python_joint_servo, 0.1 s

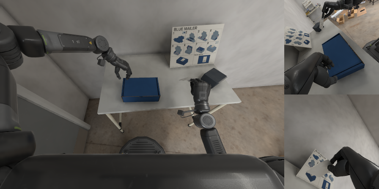R joints -20 20 2 128 102 14 -90, 437 -286 175, 92 -9 -37, 38 4 93, 0, tips 16 42 124, 18 52 126, 6 45 62, -10 43 56, -22 42 51. L joints 109 29 -129 80 -36 47 119, 507 120 130, -8 10 -99, -10 99 11, 30, tips 14 -24 125, 21 -69 125, 4 -69 125, -13 -70 121, -28 -71 110. Torso joints 291. Base. Head 0 55. Camera 82 -1 588, 54 0 -84, 0 -100 0
right.servo_j([-0.353, 0.350, 0.034, 2.229, 1.776, 0.237, -1.566])
right.gripper.move(0.000)
right.move_thumb(0.016, 0.042, 0.124)
right.move_index(0.018, 0.052, 0.126)
right.move_middle(0.006, 0.045, 0.062)
right.move_ring(-0.010, 0.043, 0.056)
right.move_little(-0.022, 0.042, 0.051)
left.servo_j([1.898, 0.515, -2.249, 1.398, -0.630, 0.824, 2.074])
left.gripper.move(0.030)
left.move_thumb(0.014, -0.024, 0.125)
left.move_index(0.021, -0.069, 0.125)
left.move_middle(0.004, -0.069, 0.125)
left.move_ring(-0.013, -0.070, 0.121)
left.move_little(-0.028, -0.071, 0.110)
torso.move(0.291)
base.move(0.000, 0.000, 0.000)
head.move(-0.001, 0.959)

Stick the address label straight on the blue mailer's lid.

right.servo_j([-0.294, 0.274, -0.132, 2.239, 1.792, 0.363, -1.759])
right.move_thumb(0.019, 0.054, 0.120)
right.move_index(0.019, 0.038, 0.120)
left.servo_j([1.897, 0.515, -2.249, 1.397, -0.630, 0.823, 2.074])
left.move_index(0.021, -0.070, 0.125)
left.move_middle(0.004, -0.068, 0.125)
left.move_ring(-0.013, -0.069, 0.121)
